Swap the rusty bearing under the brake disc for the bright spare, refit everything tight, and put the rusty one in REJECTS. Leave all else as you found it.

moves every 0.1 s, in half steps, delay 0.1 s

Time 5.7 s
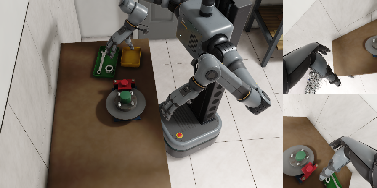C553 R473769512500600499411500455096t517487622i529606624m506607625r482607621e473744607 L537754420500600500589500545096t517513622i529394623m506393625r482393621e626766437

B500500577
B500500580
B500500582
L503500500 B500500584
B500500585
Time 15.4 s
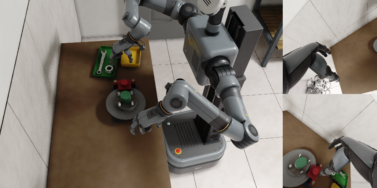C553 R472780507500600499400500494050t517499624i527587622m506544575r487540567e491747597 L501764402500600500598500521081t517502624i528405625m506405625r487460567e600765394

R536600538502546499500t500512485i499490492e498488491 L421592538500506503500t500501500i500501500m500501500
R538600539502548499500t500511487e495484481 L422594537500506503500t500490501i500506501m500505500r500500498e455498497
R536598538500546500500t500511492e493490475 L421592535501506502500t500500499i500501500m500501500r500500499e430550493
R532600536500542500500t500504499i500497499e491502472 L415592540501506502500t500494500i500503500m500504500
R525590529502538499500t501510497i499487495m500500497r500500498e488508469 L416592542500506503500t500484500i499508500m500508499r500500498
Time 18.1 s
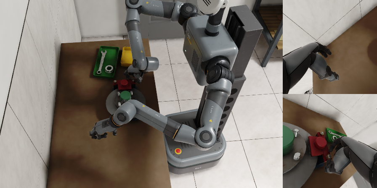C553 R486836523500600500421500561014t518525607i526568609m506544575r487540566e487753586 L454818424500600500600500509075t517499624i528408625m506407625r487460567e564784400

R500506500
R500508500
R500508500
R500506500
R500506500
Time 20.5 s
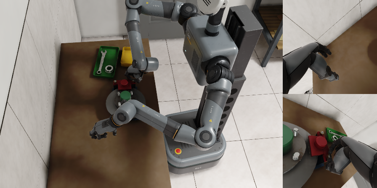C553 R485837523500600500421500562004t517531607i525559609m506544573r487540565e487754586 L454818424500600500600500509075t517499624i528408625m506407625r487460567e564784400

R502500499499478498500t502513495i499486493m500500497r500500497
R500500500500460500500t502514494i499485492m500500497
R500500500500452500500m500500497r500500497
R500502500500454500500i499485491m500500497
R502502499500472500500m500500497r500501497
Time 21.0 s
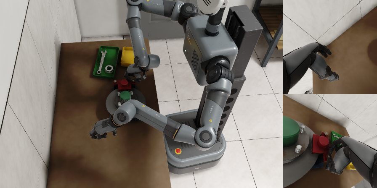C553 R485837523500600500409500541003t517531607i525559609m506544568r487540561e488750590 L454818424500600500600500509075t517499624i528408625m506407625r487460567e564784400

R503502500500490500500
Rm500500497r500501498
hold
Rt502511495i499488493r500501499
R503500500t501504499i500496498m500500501r500500501
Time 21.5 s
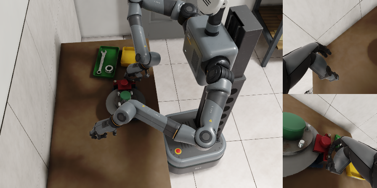C553 R485837523500600500404500529003t517531607i525559609m506544564r487542557e489749593 L454818424500600500600500509075t517499624i528408625m506407625r487460567e564784400

Rt500499500i500501500m500500502
Rt500498500
R502500499500506500500t500497500i500502500
R500500500500530500500t500496500i500502500
R501500502502554499500t500494500i501507499m500500501r500499501
R500498500502566499500t500490500i501513499m500500505r500499504
R502500499501570502500t500490502i501512500m500500506r500499506e489518453
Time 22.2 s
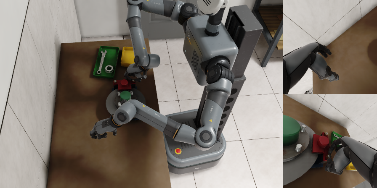C553 R485836524500600500412501548009t517527607i525563609m506544566r487541558e487752589 L454818424500600500600500509075t517499624i528408625m506407625r487460567e564784400

R502500499501570502500t500494500m500500506r500499506e491494446
R507500500500564500500t500498500m500500505r500500504e495476448
R526498495500540500500r500500503e498476458
R540498490e498490471
R523500487e498500481
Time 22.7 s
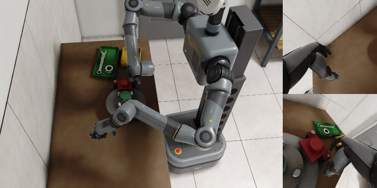C553 R488836523500600500452500588024t517519607i526574609m506544574r487540566e486750576 L454818424500600500600500509075t517499624i528408625m506407625r487460567e564784400

R497500482
R485500481
R482500476i500498499
R489502476i500496499
R493502475i499495499
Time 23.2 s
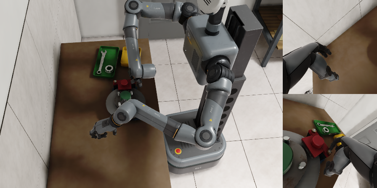C553 R489836519500600500453500588025t517519607i527578610m506544575r487540567e485751572 L454818424500600500600500509075t517499624i528408625m506407625r487460567e564784400

R490502477i499493499
R481502489i499492498
R469502532500500500500
R464502568i500501500
R483500563
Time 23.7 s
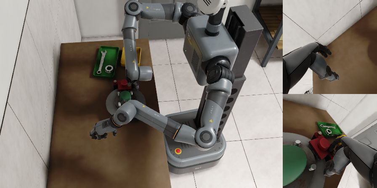C553 R484837517500600500453500588022t517518607i526571608m506544575r487540567e485751572 L454818423500600500600500509075t517499624i528408625m506407625r487460567e564784400

R506498538
R517500522i500501501
R518502524
R513502530t494503498 L501498504
R506502534t495504498 L499496508
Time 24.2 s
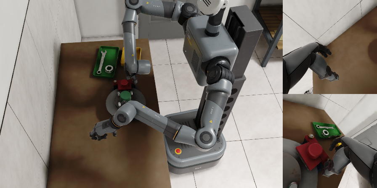C553 R484836526500600500453500588026t520516609i526574609m506544575r487540567e486748581 L454818423500600500600500509075t517499624i528408625m506407625r487460567e565784400

R507504530
R517502509t500504499
R530498464t502500501 L500502497
R538496428t502499501
R520498437 L504500495
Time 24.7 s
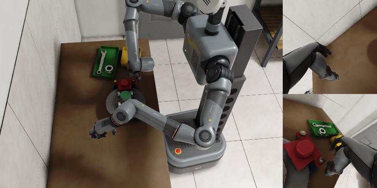C553 R488837529500600500453500588022t515520607i526574609m506544575r487540567e486749582 L453818425500600500600500509075t517499624i528408625m506407625r487460567e564784400

R495500464
R483500481
R483502481
R489502476
R495502474i499495499
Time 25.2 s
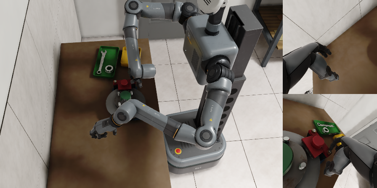C553 R489836519500600500453500588025t517519608i527577610m506544575r487540567e485751572 L454818424500600499600500509075t517499624i528408625m506407625r487460567e564784400

R490502477i499493498
R481502492i499492498
R468500534 L500498503
R465500570i500501501
R485502562
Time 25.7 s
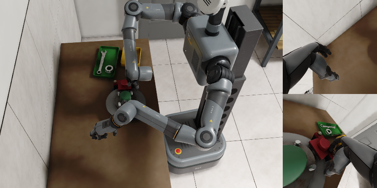C553 R484836517500600500453500588022t517519608i526571608m506544575r487540567e485751572 L454818423500600500600500509075t517499624i528408625m506407625r487460567e565784400

R505500536i500503501 L500500503
R517500522
R517502525i500501500
R512502531t495503498 L501496504
R506502534t496504498 L499496508
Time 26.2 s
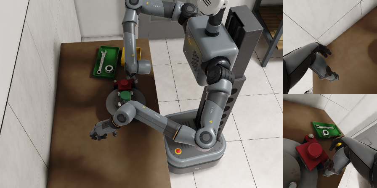C553 R484836526500600500452500588026t519516609i526574609m506544575r487540567e486749581 L454818423500600500600500509075t517499624i528408625m506407625r487460567e564784400

R507504530
R519502508
R532498463t501500500 L502502496
R538496428 L504500495
R518498438t502499501 L504500495
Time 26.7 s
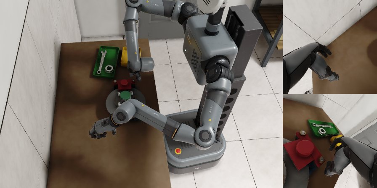C553 R489837529500600500453500588023t516520607i526574609m506544575r487540567e486749582 L453818425500600500600500509075t517499624i528408625m506407625r487460567e564784400

R493500465
R483500481
R483500481i500497499 L498498504
R490502477i500496499
R495502474i500495499
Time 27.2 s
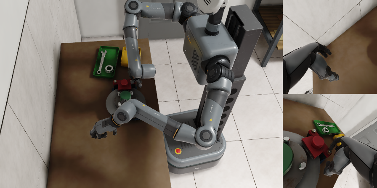C553 R489836519500600500453500588025t518519608i527578610m506544575r487540567e485751572 L454818424500600499600500509075t517499624i528408625m506407625r487460567e564784400

R490500477i500493499
R483500491i499492499
R470500533
R462500569i500501500 L500500503
R480500563
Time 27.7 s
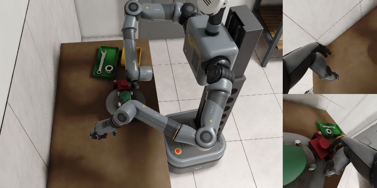C553 R484836517500600500453500588022t518519608i526571609m506544575r487540567e485751572 L454818423500600500600500509075t517499624i528408625m506407625r487460567e565784400

R506500538
R519500521i500501500
R520502523t495502498
R516502531 L501496504
R507502535t494504498
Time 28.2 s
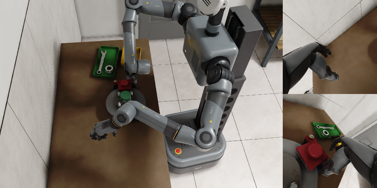C553 R484836526500600500453500588026t521516609i526574609m506544575r487540567e486749581 L454819423500600500600500509075t517499624i528408625m506407625r487460567e565784400

R507504530t496505498 L498498507
R519502511
R532500466t501500500
R539496430 L504500495
R527498444t502498501 L504500495
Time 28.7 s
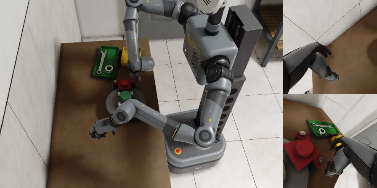C553 R488836529500600500453500588022t515520607i526574609m506544575r487540567e486749582 L453818425500600500600500509075t517499624i528408625m506407625r487460567e564784400

R509498478
hold
R499500506t501500500 L499498506
R500500503
R494500492
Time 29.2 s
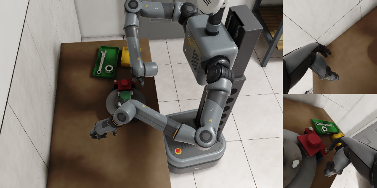C553 R492836522500600500453500588024t517518608i526574609m506544575r487540567e485751575 L454818424500600500600500509075t517499624i528408625m506407625r487460567e564784400

R485500484
R483500481
R483500478
R489502476
R495502474i500495500
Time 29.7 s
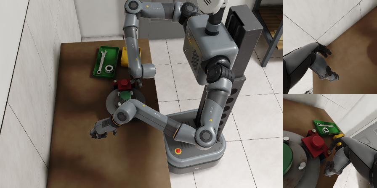C553 R489836519500600500453500588025t517519608i527578609m506544575r487540567e485751572 L454818424500600500600500509075t517499624i528408625m506407625r487460567e564784400

R490502477
R481500489i499493499
R470500530
R465500567i500500499
R483500563i500502500
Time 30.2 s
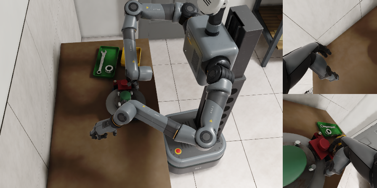C553 R484836517500600500453500588023t517518607i526572609m506544575r487540567e485751572 L454818423500600500600500509075t517499624i528408625m506407625r487460567e565784400

R506500538
R516500521
R518502524t496502499
R514502532t494503498 L499498506
R506502534t494504498
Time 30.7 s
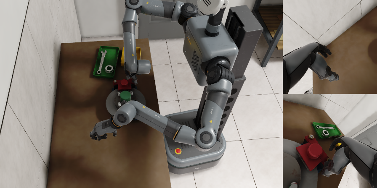C553 R484836526500600500452500588026t521516609i526574609m506544575r487540567e486749581 L454818423500600500600500509075t517499624i528408625m506407625r487460567e565784400

R507504530
R519502511t499503499
R532498466t501501500
R538496428t502499501 L504500495
R519498435 L504500495
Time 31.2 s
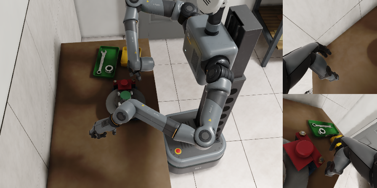C553 R489836529500600500453500588022t515520607i526574609m506544575r487540567e486749582 L453818425500600500600500509075t517499624i528408625m506407625r487460567e564784400

R495500464 L502500496
R483500481t501499500
R481500479 L498498504
R489500476i500496500
R495500474i499495499
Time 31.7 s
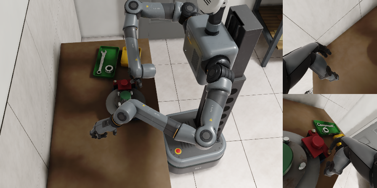C553 R489836520500600500453500588025t517519608i527578609m506544575r487540567e485751572 L454818424500600500600500509075t517499624i528408625m506407625r487460567e564784400

R490502477i499493499
R481500492i499492498
R468500534
R465500570i500501500 L500500503
R483500563
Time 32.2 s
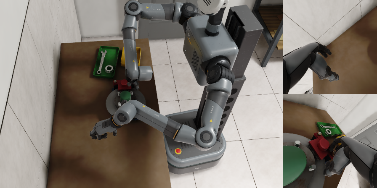C553 R484836517500600500453500588023t517518607i526571608m506544575r487540567e485751572 L454818423500600500600500509075t517499624i528408625m506407625r487460567e565784400

R506500538 L498500504
R517500522 L500500500
R518502524t496503499
R513504530t494504499
R504502532
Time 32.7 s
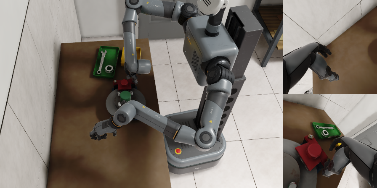C553 R484836527500600500452500588026t520516608i526573608m506544575r487540567e486749582 L454818423500600500600500509075t517499624i528408625m506407625r487460567e564784400

R506504528t498505498
R519502508t500504498
R533498464t501501500e494504459
R537496429t502499501 L502500496
R517498437 L504500495
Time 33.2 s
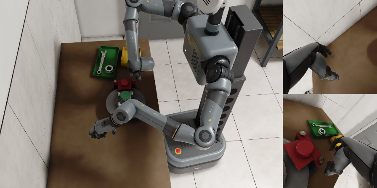C553 R489836529500600500453500588021t515520607i526573608m506544575r487540567e486749582 L453818425500600500600500509075t517499624i528408625m506407625r487460567e564784400

R495498464
R485500481
R483502481
R489502476 L497500500
R494500472i500495500 L499502496
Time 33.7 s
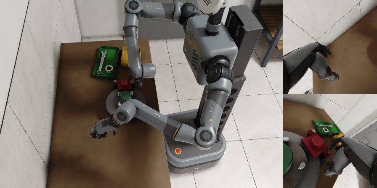C553 R489836519500600500453500588025t517519608i527578609m506544575r487540567e486751572 L454818424500600499600500509075t517499624i528408625m506407625r487460567e564784400

R490500477i499493500
R483500491i499492499
R477500533i500496499
R475502569i500501500 L500498503
R486502564
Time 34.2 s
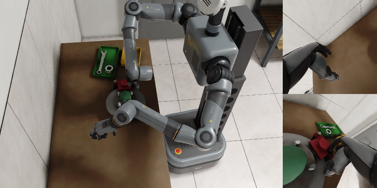C553 R485836517500600500453500588022t517519608i526571609m506544575r487540567e485750572 L454818423500600500600500509075t517499624i528408625m506407625r487460567e564784400

R500500540
R510498523i500501500 L500500500
R510500523
R507502525t498503498
R503504528t498503498
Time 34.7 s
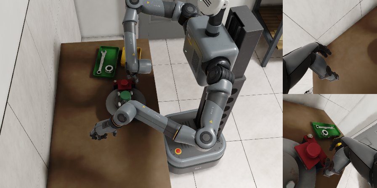C553 R485835527500600500452500588025t519516609i526574609m506544575r487540567e486748581 L454818423500600500600500509075t517499624i528408625m506407625r487460567e564784400

R508502524
R517500509t500502499
R527498467
R531498431t501500501 L503500498
R517498439t501499501 L502500496
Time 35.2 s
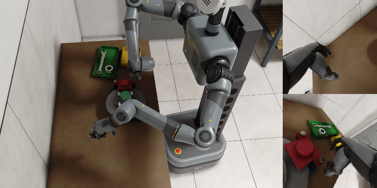C553 R488836529500600500453500588022t516520607i526574609m506544575r487540567e486749582 L453818424500600500600500509075t517499624i528408625m506407625r487460567e564784400

R498498464
R487500480
R485500481
R490500477 L500502500
R496500475i500495499
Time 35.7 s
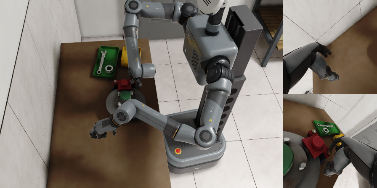C553 R488835519500600500453500588025t517519608i527577610m506544575r487540567e486751572 L454818424500600500600500509075t517499624i528408625m506407625r487460567e564784400

R491500479
R482500493i500494498
R476500534i500498499
R477502568i500501500
R487502563
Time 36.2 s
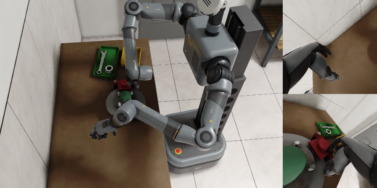C553 R484835517500600500453500588023t517518608i526572608m506544575r487540567e485750572 L454818423500600500600500509075t517499624i528408625m506407625r487460567e564784400

R500500536i500502501
R503500513
R500500507t499502499
hold
hold
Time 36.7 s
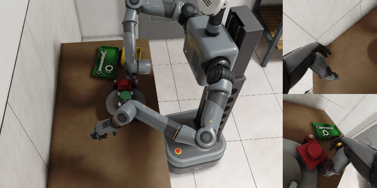C553 R483835526500600500452500588025t518517609i526574609m506544575r487540567e486749581 L454818423500600500600500509075t517499624i528408625m506407625r487460567e564784400

R503502513t498503498 L498498504
R507502520
R505502524t499504498
R501502524t500504498
R509500518t502503499 L500500503
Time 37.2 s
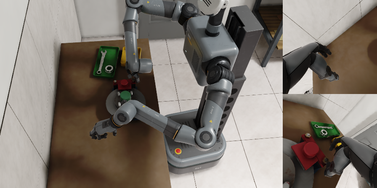C553 R485836529500600500452500588024t515518607i526574609m506544575r487540567e487748583 L454818424500600500600500509075t517499624i528408625m506407625r487460567e564784400

R519500505
R530498467t501499501 L502500496
R532496433 L502500496
R517498439t500498501
R496500465
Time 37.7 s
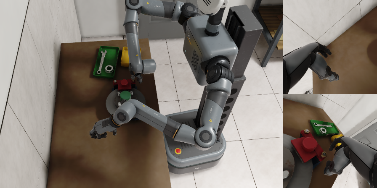C553 R490835525500600500453500588022t517520607i526574609m506544575r487540567e486750577 L454818424500600500600500509075t517499624i528408625m506407625r487460567e564784400

R487500480
R485500481 L499498506
R491500479i499495499
R496500475
R491500479i499493498
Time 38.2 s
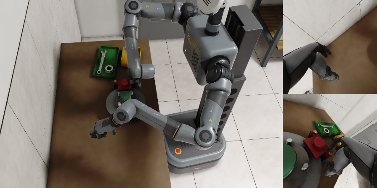C553 R488835518500600500453500588026t517519607i527579610m506544575r487540567e485751572 L453818424500600500600500509075t517499624i528408625m506407625r487460567e564784400

R487500493i499493498
R487500530i500498500
R498500560i500501501
R502500546i500503501
R501500517
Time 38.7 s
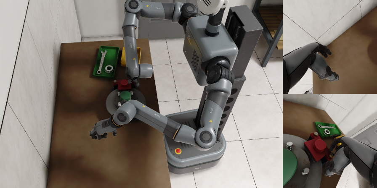C553 R486835521500600500453500588022t517519607i526572609m506544575r487540567e486750575 L454818424500600500600500509075t517499624i528408625m506407625r487460567e564784400

hold
hold
hold
hold
hold
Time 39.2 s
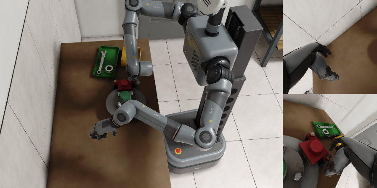C553 R486835523500600500453500588024t517519607i526574609m506544575r487540567e486750577 L454818424500600500600500509075t517499624i528408625m506407625r487460567e564784400

R500500503
hold
R500500500
hold
hold
R500500500500484500500t500505500i499495500
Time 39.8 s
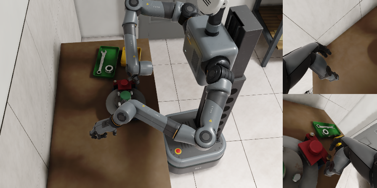C553 R486835524500600500453500588024t517519607i526574609m506544575r487540567e486750578 L454818424500600500600500509075t517499624i528408625m506407625r487460567e564784400

R500502500500466500500
R500504500500460500500i499495500
R501502502500464500500i499495500
R500500500498478501500t500501500i499495500
R500500500t500501500i499495500
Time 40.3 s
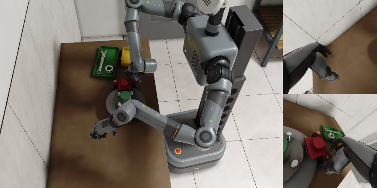C553 R486836524500600500431500573016t517524607i526568609m506544575r487540567e486747580 L454818424500600500600500509075t517499624i528408625m506407625r487460567e564784400

Rt500503500i499495500
Rt500504500i499495500
Rt500504500i499495500
R498500501t500504500i499495500
Rt500503500i499495500
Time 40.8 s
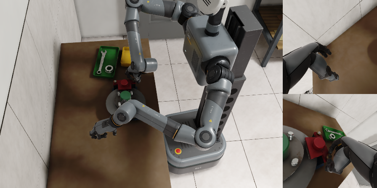C553 R485836524500600500429500570008t517527608i525560609m506544575r487540567e487746580 L454818424500600500600500509075t517499624i528408625m506407625r487460567e564784400

Rt500499500i500499500
Rt501504498i500495497m500500499r500500499
Rt502510496i500491494m500500497r500500497
Rt502513494i499488492
Rt502512495m500500497r500500497
